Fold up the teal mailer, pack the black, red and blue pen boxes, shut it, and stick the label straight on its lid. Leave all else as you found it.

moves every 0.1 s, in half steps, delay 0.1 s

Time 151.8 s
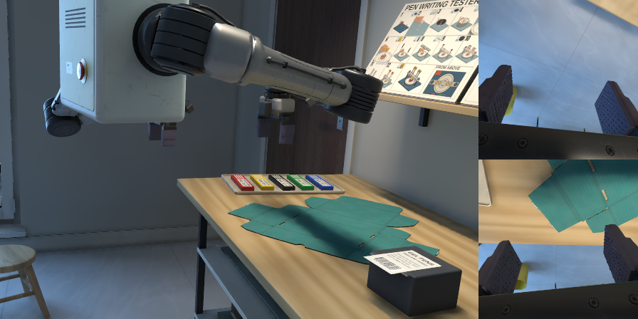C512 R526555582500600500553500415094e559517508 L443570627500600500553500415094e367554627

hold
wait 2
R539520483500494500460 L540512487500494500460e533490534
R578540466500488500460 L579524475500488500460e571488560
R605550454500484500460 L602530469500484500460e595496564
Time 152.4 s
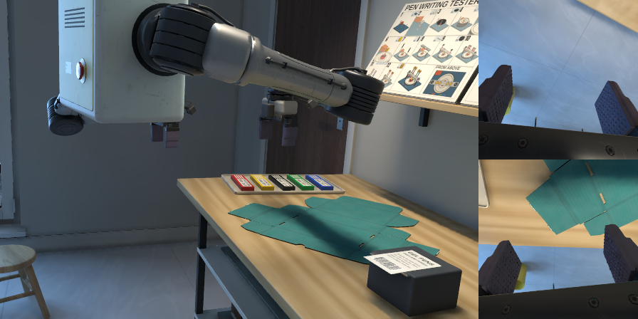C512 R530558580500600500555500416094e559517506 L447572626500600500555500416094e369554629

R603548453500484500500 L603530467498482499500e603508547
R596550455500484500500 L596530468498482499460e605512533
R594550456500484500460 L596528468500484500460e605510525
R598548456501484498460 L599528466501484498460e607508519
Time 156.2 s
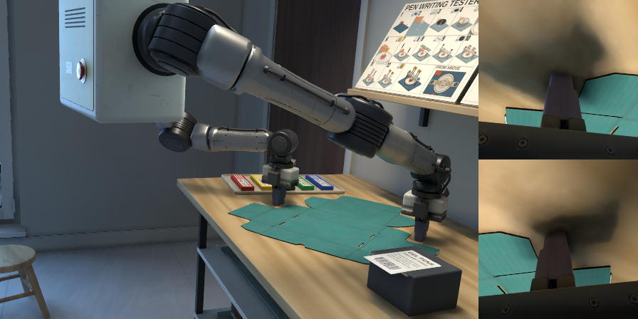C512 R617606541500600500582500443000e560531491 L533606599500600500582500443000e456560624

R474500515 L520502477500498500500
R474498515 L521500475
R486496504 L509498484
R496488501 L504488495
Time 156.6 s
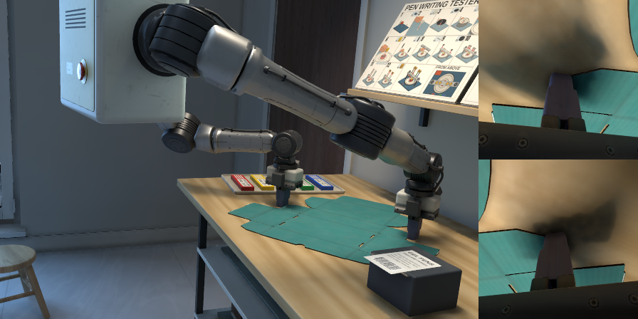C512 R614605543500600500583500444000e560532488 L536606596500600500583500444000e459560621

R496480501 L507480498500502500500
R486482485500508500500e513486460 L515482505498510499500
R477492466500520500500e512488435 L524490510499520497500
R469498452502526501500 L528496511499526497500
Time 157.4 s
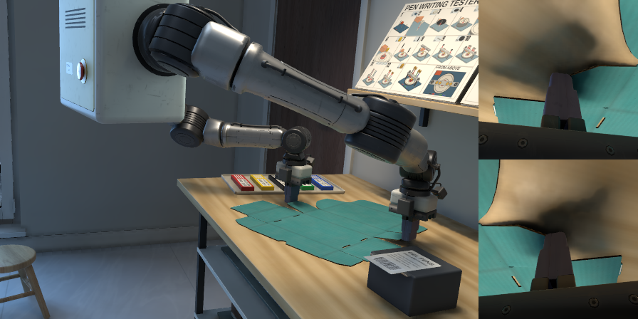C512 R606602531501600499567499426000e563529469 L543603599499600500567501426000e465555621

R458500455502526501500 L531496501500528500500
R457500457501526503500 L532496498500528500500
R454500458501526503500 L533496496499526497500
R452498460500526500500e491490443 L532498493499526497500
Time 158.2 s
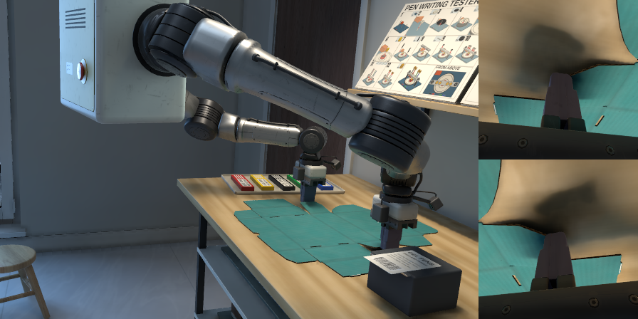C512 R588602513500600499536499407000e559527443 L555602599499600500536500407000e475549617

R444498465502528501500 L529498480499528497500
R443498467502526501500 L528498477498528499500
R440498471501526503500 L528498477498528499500
R440498471502526501500 L527496475498528499500
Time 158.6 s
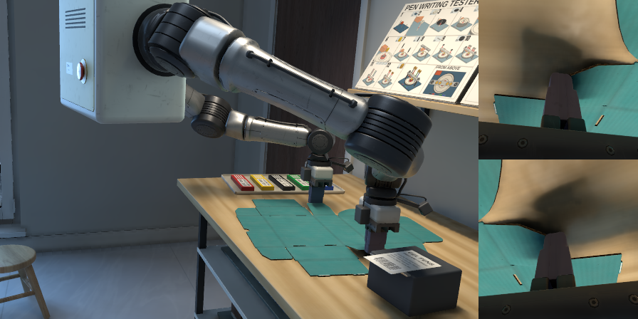C512 R577601505500600499517499402000e555526433 L561602596500600501518501402000e481546612

R441496475502524501500 L524496472498526499500
R461488490502516501500e493488481 L514486475500516500500e516482488
R484476505 L507474479
R499464523 L503464478498502499500
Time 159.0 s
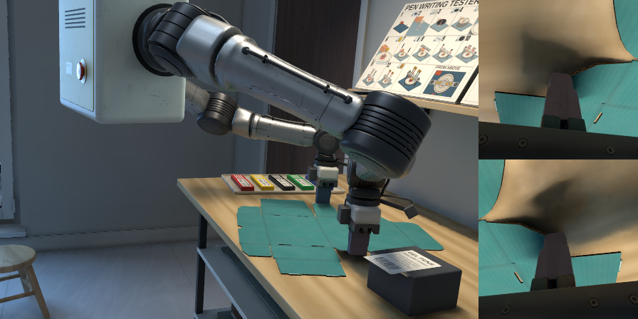C512 R568600500500600500503500400000e552525426 L564600592500600501504501400000e485543608

R500466527 L502468475496502499500
R499494508515500500500 L501496492484500499500
R500530485527500502500 L498530514471500499500
R498550474535500503500 L495550523465500499500
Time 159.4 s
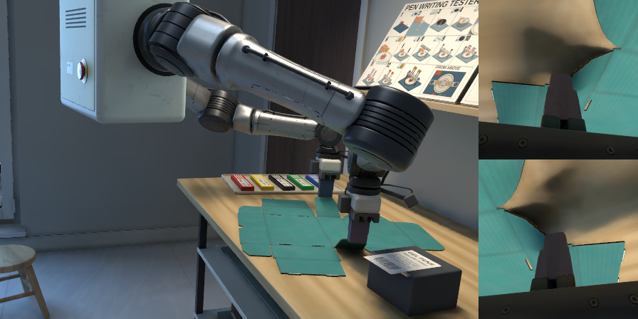C512 R568596502500600505503505400000e553523426 L565596590500600495503495400000e486541609

R498548480535500501500 L496550518467500498500
R499528497525500500500 L499530502475500498500
R502506513515500500500 L502506486484500499500
R502480526 L503480478
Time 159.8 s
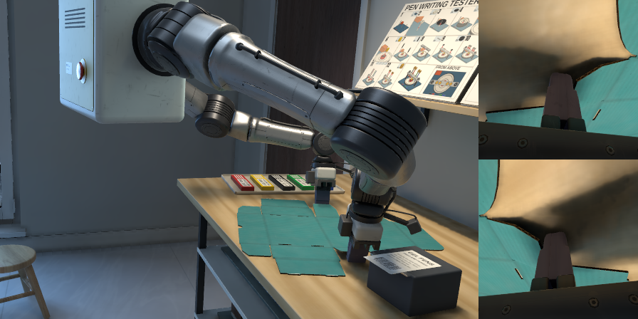C512 R567604500499597525503525403000e547524418 L564604592501597474503474403000e484544608

R500464525 L502464475
R497456535503500499500 L501458465
R497460543 L501462456
R497468549496500499500 L499470449504500501500
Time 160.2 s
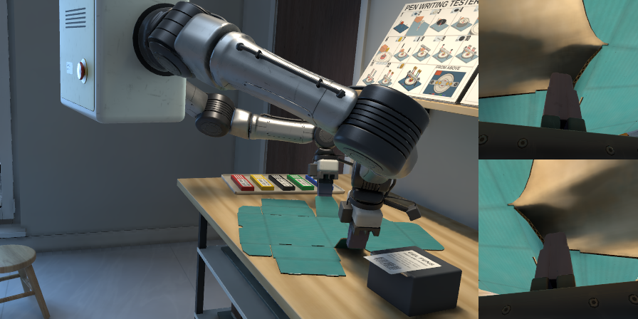C512 R568597505499596528503528404000e548523418 L565597587501596473503473404000e484544609

R499474550492500499500 L501474450506500500500
R500484552 L501484450506500500500
R498498552e521512546 L501498450
R498516554497500501500 L500516446502500501500
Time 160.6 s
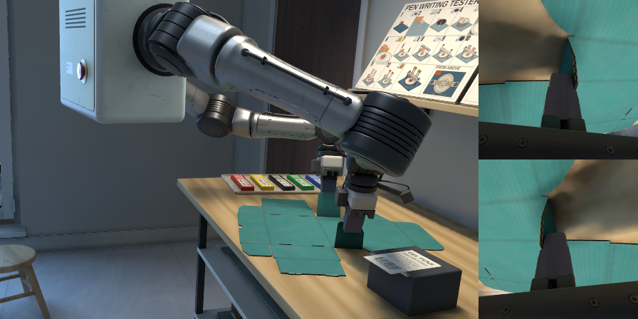C512 R567593516499597524503524403000e552525426 L565593577501597476503476403000e485544607

R498530552496500501500 L502530446504500501500
R498542546487500500500 L501542456512500502500
R498548533481500500500 L500548466519500500500
R498544520477500499500 L500544479521500500500
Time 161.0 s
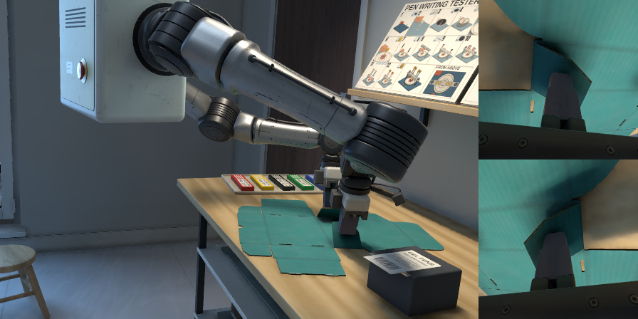C512 R567599526499598518503518402000e556530438 L566599567500598482503482402000e487546599

R499532510480500498500 L499532489519500500500
R499516504488500498500 L499516496513500500500
R500502500 L499504497
R501478492 L498480506e503490518
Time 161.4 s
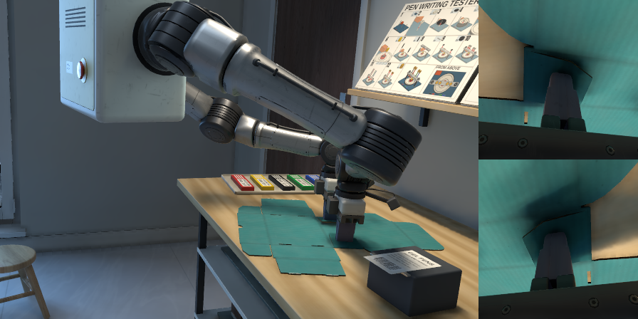C512 R567604527500600507503507400000e557533447 L566604565500600493503493400000e489546594

R502450482500500500500 L498452518500500500500
R503436457496500501500 L499436544504500501500
R501442437494500500500 L497442564506500500500
R482464417492500499500 L477464581508500501500
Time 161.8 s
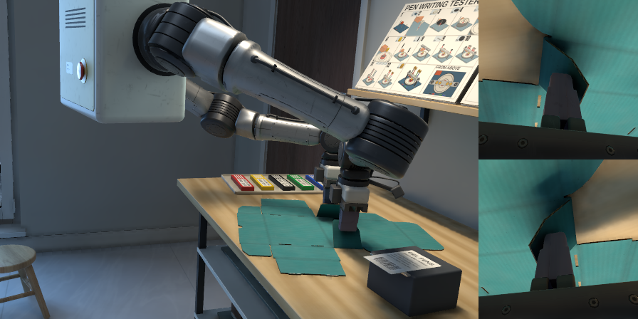C512 R567594522500600505503505400000e558529442 L565594571500600495503495400000e489543600

R456488413492500499500e479470428 L453488584508500501500
R429502425e476480438 L425502571
R413506445496500501500e478490451 L408506551504500501500
R403508463 L400508531
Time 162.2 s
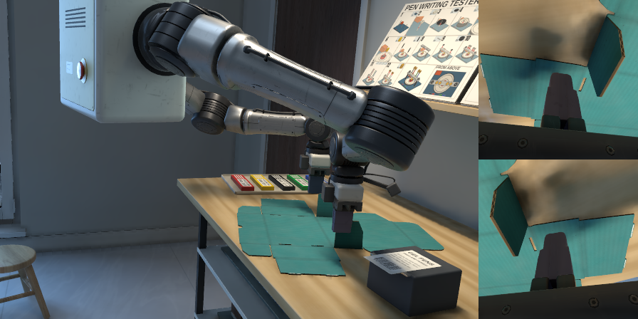C512 R557591506500600501503501400000e554523428 L555591586500600500503500400000e481544614

R398508470 L397508522
R395510473 L395510519
R395510473 L395510519
R397508476 L395510519
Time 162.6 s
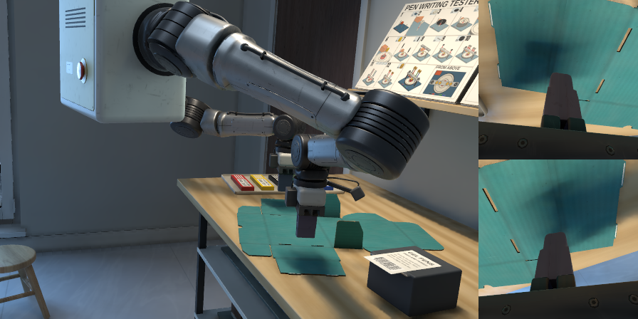C512 R536593499500600500503500400000e550525422 L533593591500600501503501400000e464550628

R401510475 L398512518
R414528481e487532502 L412528514e423510537
R433542487e491534508 L432542508
R464532495 L463534503
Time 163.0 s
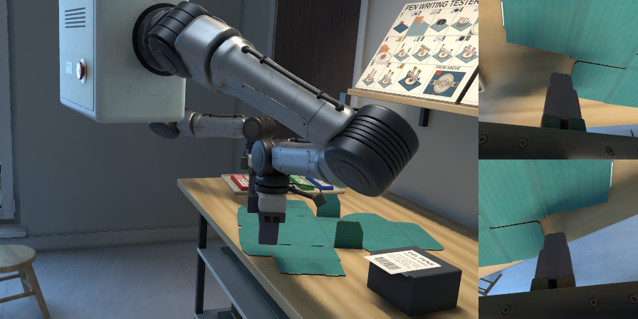C512 R517597495500600500503500400000e547530421 L514597594500600501503501400000e446553637

R488512498
hold
hold
hold
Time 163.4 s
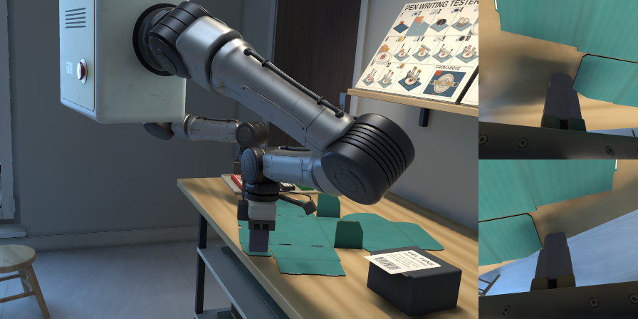C512 R514600494500600500503500400000e546534422 L511600594500600500503500400000e442554638

hold
R500502500 L500500500
hold
hold
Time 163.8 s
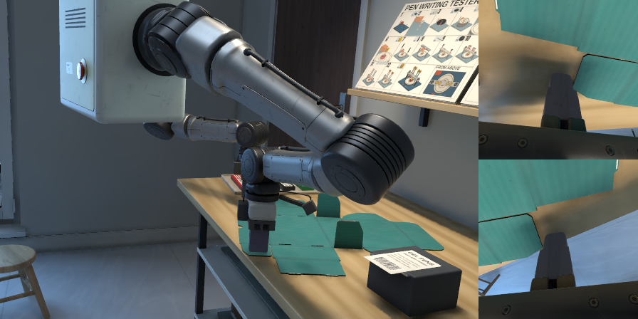C512 R514600494500600500503500400000e546534422 L511600594500600500503500400000e442554638

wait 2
R502500501 B500500499
R504500501500498500500 L497500501500498500500 B500501497
L496500501 B500503495
R504500501500498500500 L494500500500498500500 B501504493
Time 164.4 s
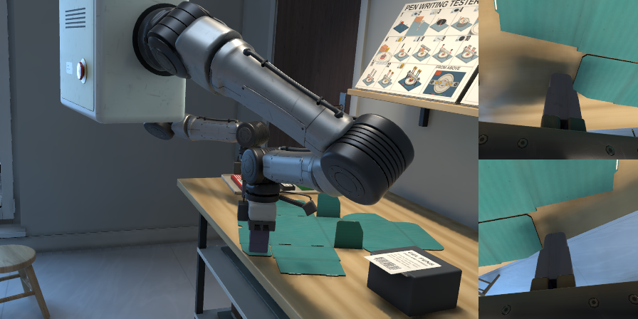C512 R514600494500600500503500400000e545534422 L511600594500600500503500400000e442554638

R504500501502496501500 L493500502500496500500 B501504492
R508500502 L495500503 B501504490
R508500500500496500500 L492500500498496499500 B501505489
R508500500500494500500 L490500499500494500500 B501507487
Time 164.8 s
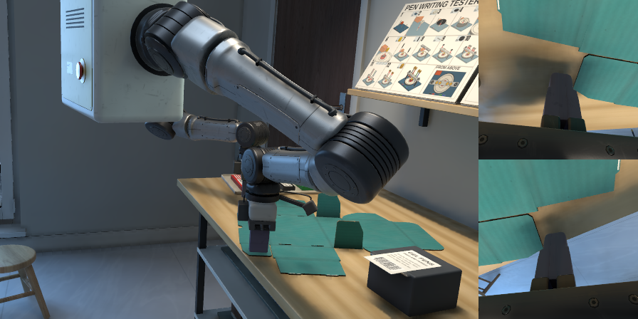C512 R514600494500600500503500400000e543533420 L511600594500600500503500400000e443554640

R510500503500494500500 L489500503500494500500 B501508486
R510500503500494500500 L489500503500494500500 B501508485
R514500503500494500500 L489500501500494500500 B501508483
R514500503500492500500 L490500500500492500500 B502509482
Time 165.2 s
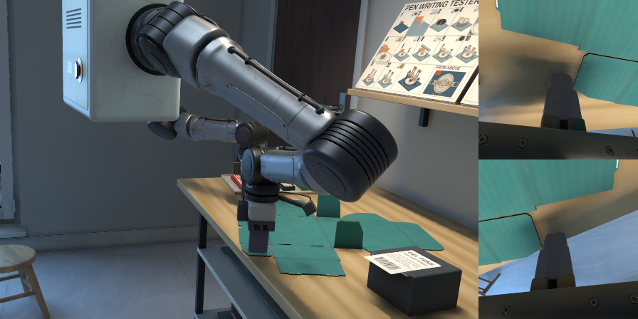C512 R514600494500600500503500400000e538532419 L511600595500600500503500400000e445554643

R514500503500492500500 L487500501500492500500 B502510480
R515500505500492500500 L487500505500492500500 B501511480
R515500505500492500500 L485500503500492500500 B501511479
R516500503500492500500 L484502499500492500500 B501511478
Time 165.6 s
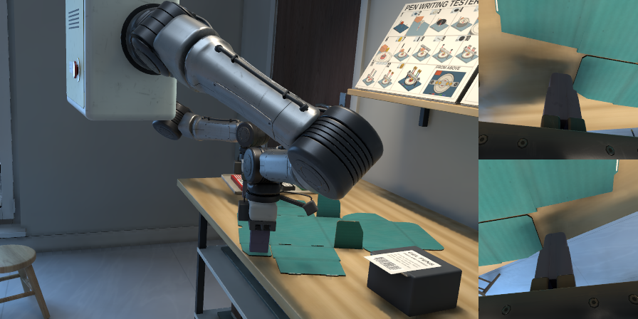C512 R515600494500600500503500400000e532531418 L511600595500600500503500400000e448555647

R520500503500490500500 L487500502500490500500 B501512477
R520500503500490500500 L487500504500490500500 B501512476
R520502505500490500500 L485500504500490500500 B501513475
R522500505500490500500 L485500504500490500500 B500513475
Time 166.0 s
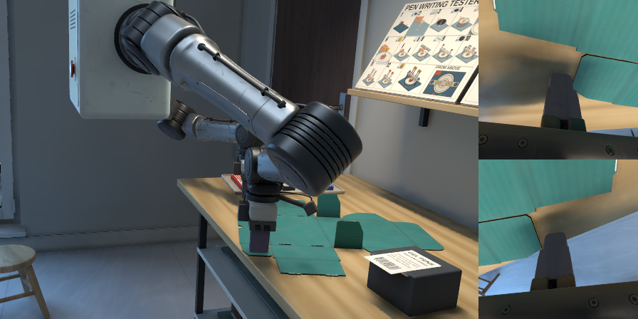C512 R514600494500600500503500400000e524530416 L511600594500600500503500400000e452555651

R522500504500490500500 L488500503500490500500 B500514475
R522500506500490500500 L488500503500490500500 B500514474
R524500508500490500500 L488498503500490500500 B500514474
R524500507500490500500 L488500503500490500500 B499513474
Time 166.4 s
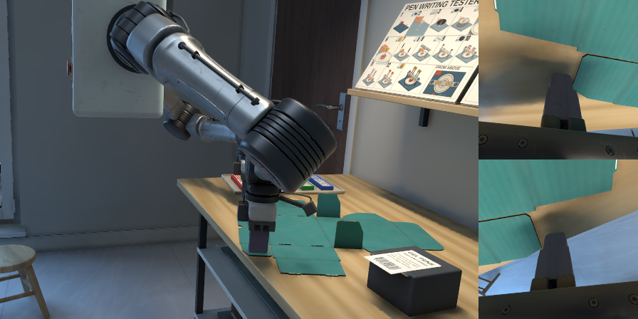C512 R514600494500600500503500400000e516529416 L511600594500600500503500400000e457556655

R524500505500490500500 L488500504500490502500 B499513474
R524500504500490500500 L488500502500490502500 B499513474
R526500506500490498500 L490500504500490500500 B499514474
R526500507500490498500 L490500506500490498500 B498514474
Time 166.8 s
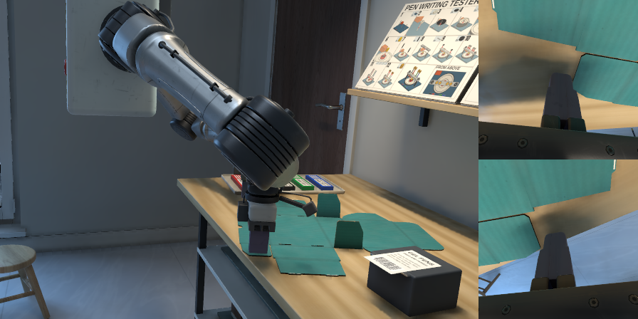C512 R514600494499600500503500400000e507529416 L511600594499600500503500400000e462556659

R524500507500490500500 L490500506500490500500 B498513475
R522500507500490500500 L490500503500490500500 B498512476
R526500504500490500500 L494500502500490500500 B498512477
R525500506500490500500e517494510 L494500505500492500500 B498512477
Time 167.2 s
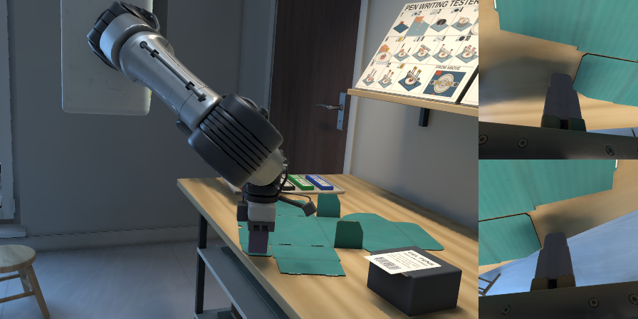C512 R514600494500600500503500400000e498529418 L511600594500600500503500400000e466557662

R523500507500492500500 L491500507500492500500 B498511478
R523500507500492500500 L493500505500492500500 B497511479
R523500505500492500500 L494500503500492500500 B497510480
R519500505500492500500 L494500503500492500500 B498510481
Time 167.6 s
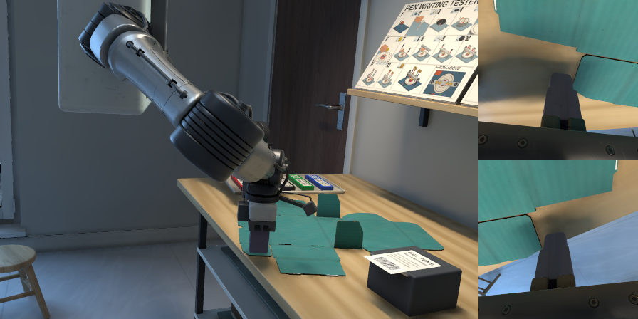C512 R514600494500600500503500400000e491528420 L511600594500600500503500400000e470557665

R519500507500494500500 L495500505500492500500 B498509482
R522500506500494500500 L497500505500494500500 B497508483
R515500505500494500500 L495500503500494500500 B497507484
R513500501500494500500 L494500501500494500500 B498507486
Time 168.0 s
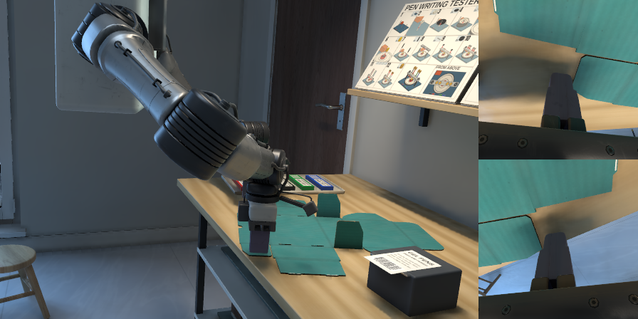C512 R514600494500600500503500400000e486528422 L511600594500600500503500400000e474558666

R515498503 L499500504500496500500 B498506487
R515498504500496500500 L501500506500496500500 B498505489
R509500504500496500500 B499504491
R509502502 L496500499500496500500 B499504493
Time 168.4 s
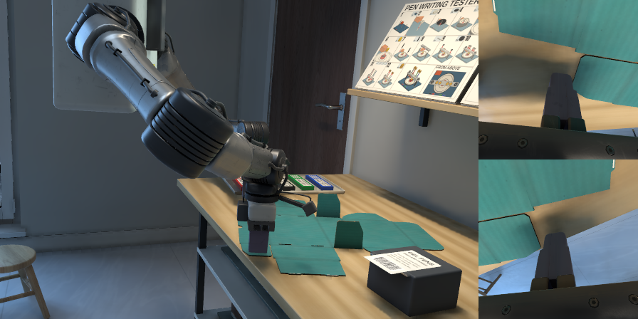C512 R514600494500600500502500400000e481528423 L512600594500600500502500400000e476558667

R509500502500498500500 B499503494
R506500500 L499500502 B499502495
hold
R502500499
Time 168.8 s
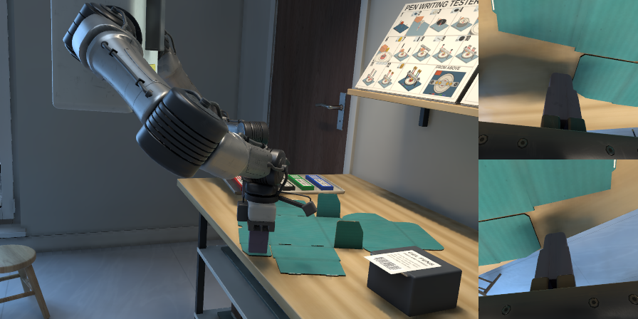C512 R514600494500600500502500400000e480528424 L511600594500600500502500400000e478558668

hold
hold
hold
hold
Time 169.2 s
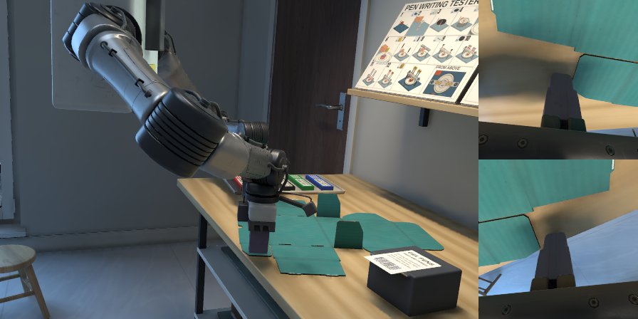C512 R514600494500600500502500400000e480528424 L511600594500600500502500400000e478558668

hold
hold
R502522506 L499522498
R501540510500498500500 L499540496500498500500
